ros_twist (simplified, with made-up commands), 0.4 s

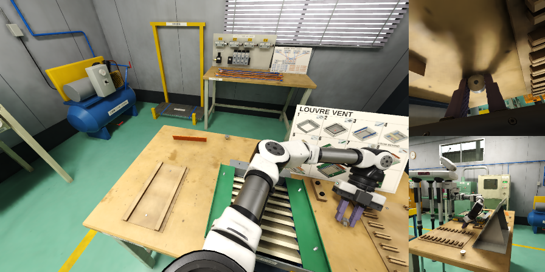R 462 -477 17, -52 32 -79, -52 -85 0, 24. Base. Head 0 39. Camera 256 0 550, 78 0 -63, 0 -100 0

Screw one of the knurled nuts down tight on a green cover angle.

twist: {linear: {x: 0.000, y: 0.002, z: 0.044}, angular: {x: -0.17, y: -0.29, z: 0.00}}
gripper: {position: 0.001}
cmd_vel: {linear: {x: 0.000, y: 0.000}, angular: {z: 0.000}}
head: {pan: 0.00, tilt: 0.00}
